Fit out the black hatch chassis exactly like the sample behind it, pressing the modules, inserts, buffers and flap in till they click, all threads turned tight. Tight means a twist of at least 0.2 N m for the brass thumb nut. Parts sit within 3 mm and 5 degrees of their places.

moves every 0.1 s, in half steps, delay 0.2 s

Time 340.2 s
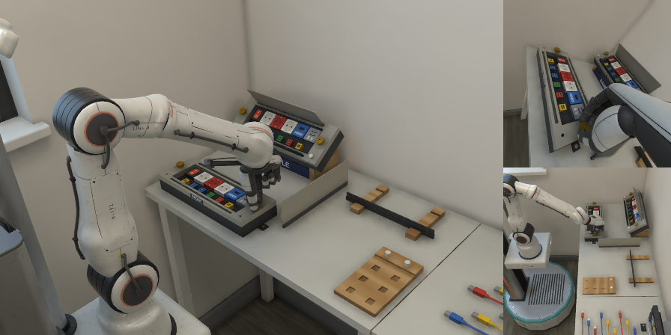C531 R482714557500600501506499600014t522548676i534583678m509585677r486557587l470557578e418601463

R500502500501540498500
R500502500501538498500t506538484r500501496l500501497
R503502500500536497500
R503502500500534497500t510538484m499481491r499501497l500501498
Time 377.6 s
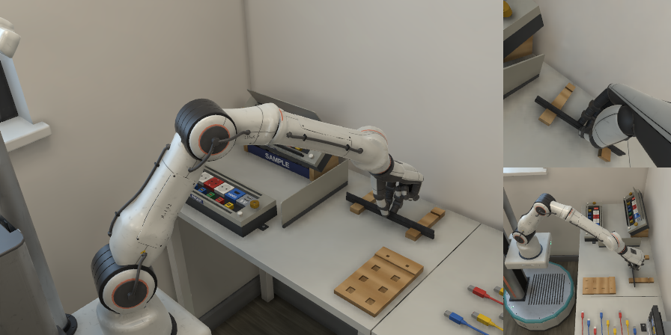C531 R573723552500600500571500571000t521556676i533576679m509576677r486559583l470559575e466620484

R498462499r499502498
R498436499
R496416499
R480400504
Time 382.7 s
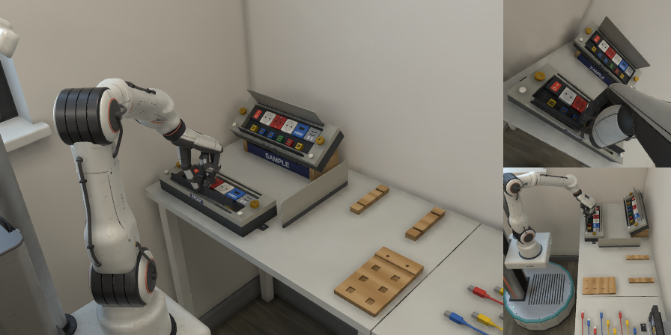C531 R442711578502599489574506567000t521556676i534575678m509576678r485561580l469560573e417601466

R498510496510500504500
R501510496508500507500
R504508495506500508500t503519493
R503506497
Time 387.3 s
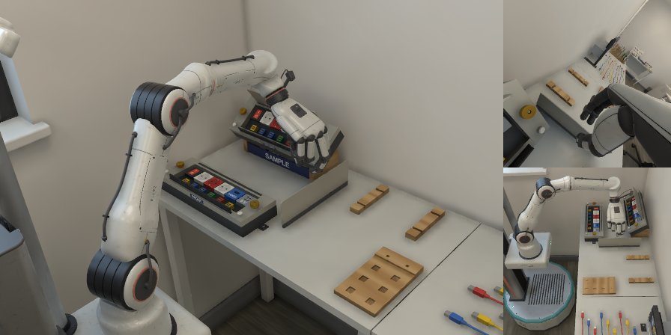C531 R524698577499600500575500433030t521540677i534592678m509592678r486557594l470555585e444619507

R514514496500506497500
R505512497
R501506498500500500500
hold
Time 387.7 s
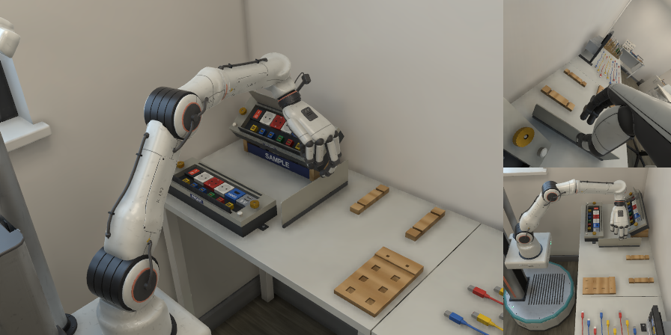C531 R529701576500600500570499429030t521540677i534592678m509592678r486557594l470555585e447622509

R498498499
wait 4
R497496497
hold
R500498497
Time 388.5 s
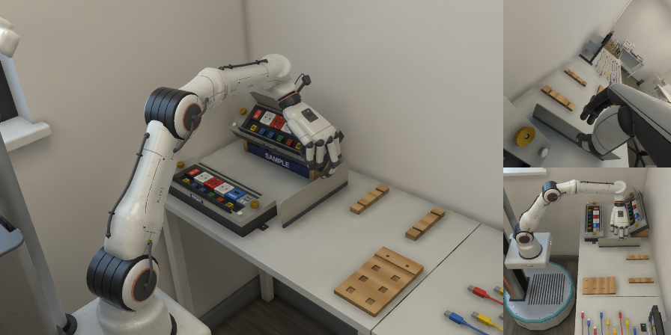C531 R528701576500600500570500429030t521540677i534592678m509592678r486557594l470555585e447622510

hold
R498500496t500504500i500498500m500497500
R489506491t500506500i500496500m500495500
R483516486t500506500m500495500
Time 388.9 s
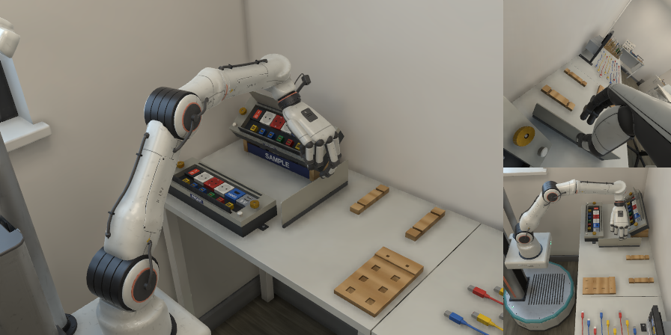C531 R528701576500600500570500429030t521541677i534592678m509592678r486557594l470555585e447622509

R489536488t500505500i500496500m500495500
R497550495t500505500i500496500m500495500
R500544497t500505500i500496500m500495500
R500524497t500505500i500496500m500494500
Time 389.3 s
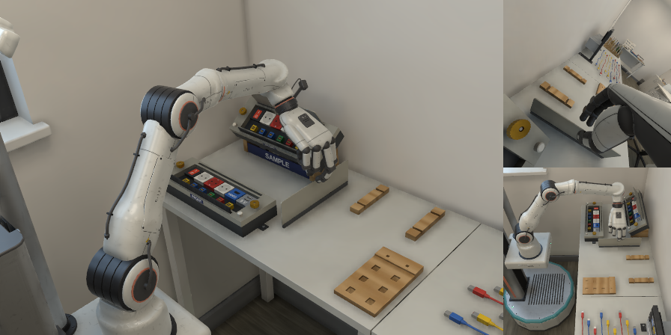C531 R526707575500600500571500429017t522548677i534587678m509585678r486557594l470555585e447621509

R500508497t500505500i500496500m500494500
Rt500505500i500496500m500494500
Rt500505500i500496500m500494500
Rt500500499i500495500m500499499
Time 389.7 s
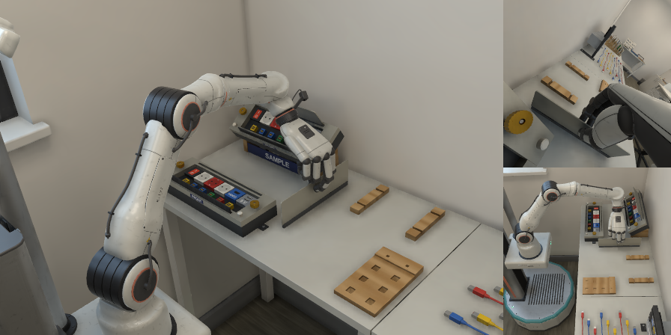C531 R526712574500600500570500429003t522555677i534581678m509577678r486557594l470555585e447621509

Ri500495500
Ri500495500
Rt500507498i499499499m499496499r500500499l500500499
Rt501517495i498496497m499492497r500500496l500501497
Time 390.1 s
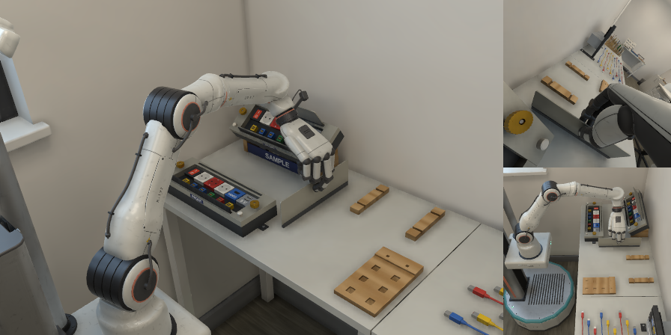C531 R526712574500600500570500429002t522554677i534576678m509577678r486557594l470555585e447621509

Rt502526491i498492496m499488495l501500496
Rt503525491i498490496m499487494r500500496l501501496
R500494497r500500496l501501496
R500482497r500500496l501501496
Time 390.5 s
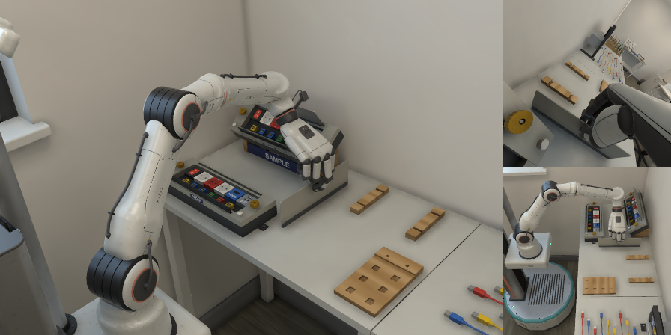C531 R526713574500600499571500429000t522557676i533576677m509576678r486557590l470556581e447621509

R498466496t502523491r500501496l500501497
R489448488r500501496l500501497
R477438475
R454436455r499501496l500501497
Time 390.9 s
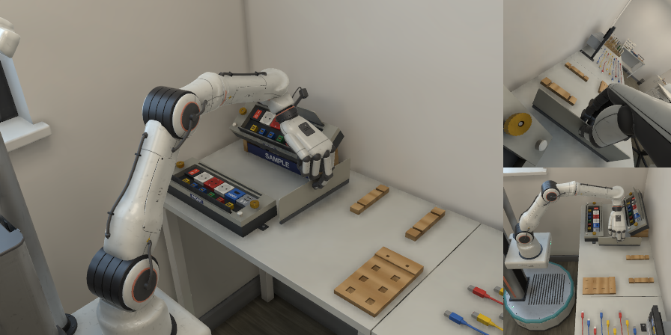C531 R525706573500600500570500429000t522557676i533577678m509575678r486558585l470557576e445619507

R432440438500498500500
R416452438499482502500
R405464444499466504500m498487493r500502498l500501499
R397478466498450506500
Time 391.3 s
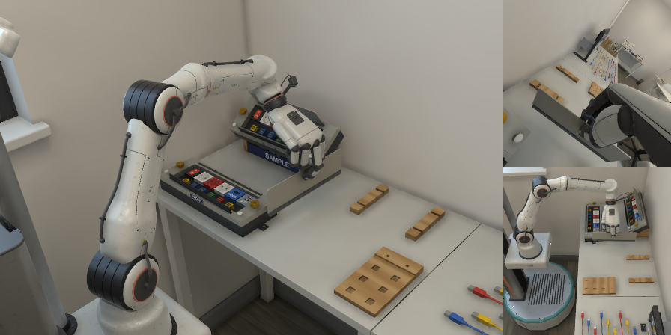C531 R515695564501600500572500431000t522557676i533577678m509575678r486558581l469559573e434608492

R389488491498434506500
R395494520496428507500
R407496546496426507500
R422498568496428507500
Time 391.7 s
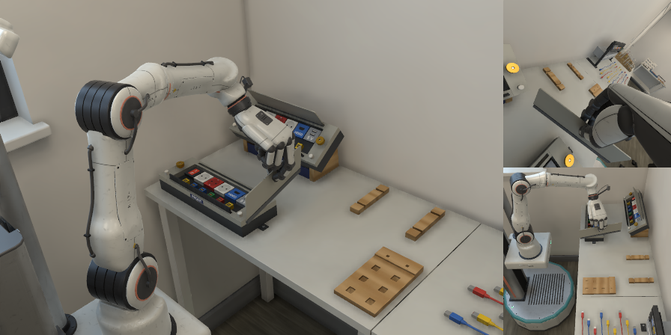C531 R492691559498600498594502467000t522557676i533577678m508575678r486560580l469559573e421602471

R432498581496426507500
R441498589496428507500
R446496596498428506500
R455496591499438504500
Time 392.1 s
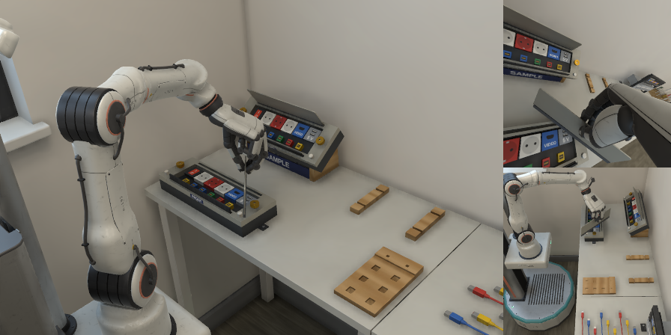C531 R475691574496600491597506522000t522557676i533577678m508575678r486560580l469559573e419602471

R466496579500452503500
R477498560500466503500
R485496545503476503500
R491498529503486503500t501522492i498489496r499501499
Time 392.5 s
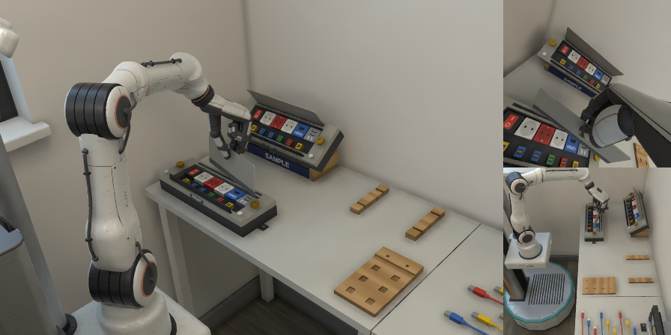C531 R465691592499599485579510561000t522557676i533577678m508575678r486560580l469559573e421603479

R496500517503492503500
R499502507502496501500
R502498501
hold
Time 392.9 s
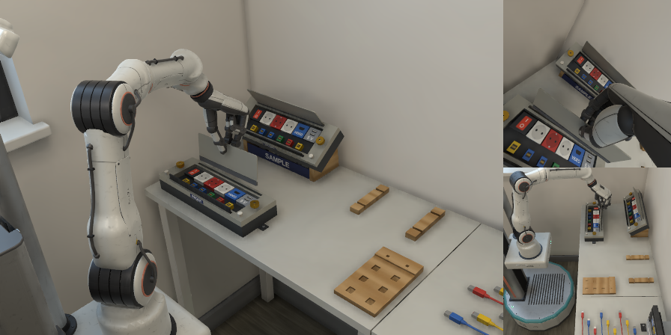C531 R463692598499599485572511569000t521557676i534576678m508575678r485561579l469560573e421604481

R501496498
hold
hold
R500508497504494498500
R498520496505488497500
